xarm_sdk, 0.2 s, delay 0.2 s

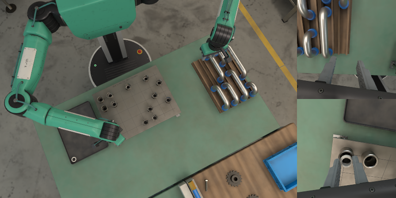R 652 -118 968, -1 -1 -100, -88 -47 1, 24. L 435 442 1077, 0 0 -100, 0 -100 0, 42. Base. Camera 784 20 2081, -23 7 -97, 32 95 -1
right.set_servo_cartesian([652.3, -117.6, 968.4, 179.4, -0.4, -61.9])
right.set_gripper_position(188)
left.set_servo_cartesian([434.6, 442.0, 1076.8, 179.8, 0.2, -0.1])
left.set_gripper_position(324)
base.move(0.0, 0.0, 0.0)

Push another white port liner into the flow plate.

right.set_servo_cartesian([652.3, -119.0, 964.2, 179.4, -0.4, -61.9])
right.set_gripper_position(143)
left.set_servo_cartesian([434.6, 441.9, 1076.9, 179.9, 0.2, -0.1])
